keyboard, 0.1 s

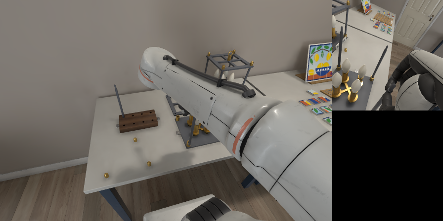R 119 417 426, 3 98 21, 100 -5 7, 0, tips 24 51 154, 26 78 156, 9 64 89, -14 61 79, -31 60 72. Base. Head -14 43. Camera 1496, 0 68 73, 100 0 0

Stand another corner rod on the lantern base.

-
